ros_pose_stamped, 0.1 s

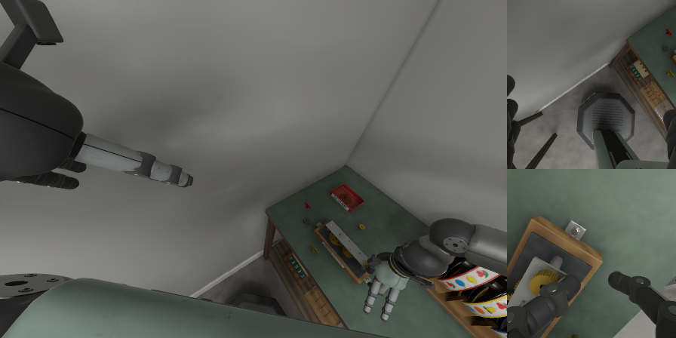R 301 -360 93, 0 0 -100, -97 22 0, 24, tips 0 -19 144, 23 102 129, 0 23 147, -23 103 129. L 241 192 594, 42 1 -91, 1 -100 0, 126, tips 0 76 145, 23 -74 147, 0 -74 147, -23 -74 147. Base. Camera 127 9 753, 67 11 -74, 15 -99 0
right_pose: {position: {x: 0.3007, y: -0.3600, z: 0.0933}, orientation: {x: -0.623, y: 0.783, z: 0.001, w: 0.001}}
right_gripper: {position: 0.0242}
right_thumb: {thumb_x: 0.0000, thumb_y: -0.0190, thumb_z: 0.1442}
right_index: {index_x: 0.0230, index_y: 0.1025, index_z: 0.1293}
right_middle: {middle_x: 0.0000, middle_y: 0.0228, middle_z: 0.1469}
right_ring: {ring_x: -0.0230, ring_y: 0.1029, ring_z: 0.1289}
left_pose: {position: {x: 0.2414, y: 0.1923, z: 0.5939}, orientation: {x: -0.976, y: -0.002, z: -0.216, w: 0.002}}
left_gripper: {position: 0.1261}
left_thumb: {thumb_x: 0.0000, thumb_y: 0.0757, thumb_z: 0.1449}
left_index: {index_x: 0.0230, index_y: -0.0741, index_z: 0.1465}
left_middle: {middle_x: 0.0000, middle_y: -0.0741, middle_z: 0.1465}
left_ring: {ring_x: -0.0230, ring_y: -0.0741, ring_z: 0.1465}
base: {forward: 0.0000, left: 0.0000, turn_left: 0.000}

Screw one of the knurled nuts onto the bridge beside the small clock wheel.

right_pose: {position: {x: 0.3171, y: -0.3472, z: 0.0932}, orientation: {x: -0.625, y: 0.781, z: 0.001, w: 0.001}}
right_gripper: {position: 0.0272}
right_thumb: {thumb_x: 0.0000, thumb_y: -0.0227, thumb_z: 0.1447}
right_index: {index_x: 0.0230, index_y: 0.1019, index_z: 0.1300}
right_middle: {middle_x: 0.0000, middle_y: 0.0227, middle_z: 0.1470}
right_ring: {ring_x: -0.0230, ring_y: 0.1023, ring_z: 0.1293}
left_pose: {position: {x: 0.2432, y: 0.1945, z: 0.5935}, orientation: {x: -0.977, y: -0.002, z: -0.215, w: 0.001}}
base: {forward: 0.0000, left: 0.0003, turn_left: 0.001}
